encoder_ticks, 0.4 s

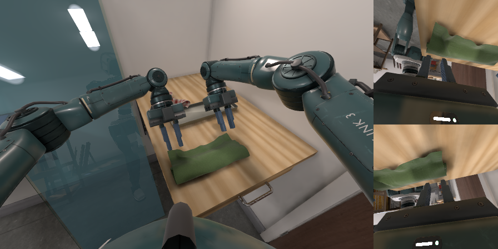R joints 99 2 -133 40 134 -116 6, 490 -162 897, -64 -27 -72, 38 -92 0, 26. L joints 78 17 -78 71 120 -103 81, 414 24 896, -64 -26 -72, 38 -92 0, 26. Torso joints 315. Base. Head -2 42. Camera 113 -3 1250, 74 -3 -67, -4 -100 0
3179,2075,535,2505,3573,732,2111,26,2938,2246,1155,2855,3411,872,2971,26,315,0,0,2048,2025,2525

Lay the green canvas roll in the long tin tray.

3184,2061,499,2491,3602,736,2095,26,2940,2244,1155,2848,3411,868,2967,26,314,0,0,2048,2025,2525
